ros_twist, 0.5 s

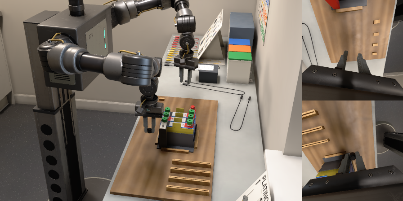R 409 -152 140, 0 0 -100, -100 -10 0, 19. L 474 255 187, 0 0 -100, -97 23 0, 30. Base. Camera 798 -1446 1009, -25 84 -48, 96 28 -1

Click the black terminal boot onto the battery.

right_twist: {linear: {x: 0.067, y: 0.090, z: 0.026}, angular: {x: 0.00, y: 0.00, z: 0.00}}
right_gripper: {position: 0.000}
left_twist: {linear: {x: 0.000, y: 0.000, z: 0.000}, angular: {x: 0.00, y: 0.00, z: 0.00}}
left_gripper: {position: 0.030}
cmd_vel: {linear: {x: 0.000, y: 0.000}, angular: {z: 0.000}}
